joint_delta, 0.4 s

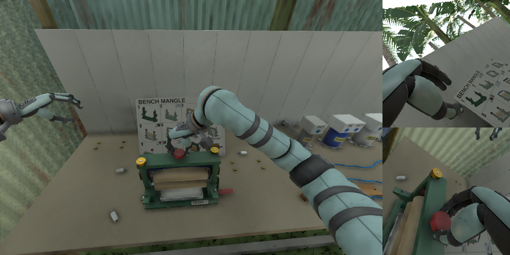R joints 71 33 -37 105 104 -103 41, 458 5 248, -1 0 -100, 42 91 0, 29, tips 8 19 104, 19 60 105, 4 61 105. L joints 38 72 -7 87 144 -56 -31, 563 331 342, 43 -56 -71, -50 50 -71, 36, tips 13 -15 104, 18 -64 105, 3 -63 105. Torso joints 273. Base. Camera 133 -5 577, 81 -7 -58, -8 -100 1

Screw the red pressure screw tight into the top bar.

R519515458548415479719484t511529490i498483495m500490497 L503498497498498500500499t500500500i499500500m500500500 B500500500
